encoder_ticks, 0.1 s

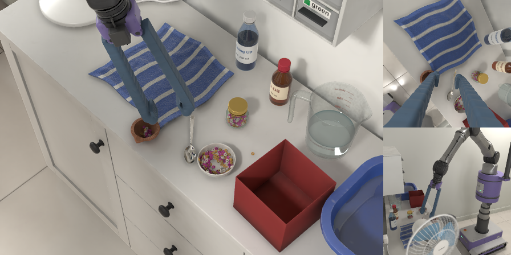R joints -23 56 77 -22 44 -7, 878 251 79, 19 -21 -96, 70 -66 28, 54. Torso joints 237. Camera 293 -381 1191, 42 40 -81, 68 -74 -1
1781,2684,2929,1793,2543,1966,54,237

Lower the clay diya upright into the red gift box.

1804,2681,2909,1931,2579,1855,69,237
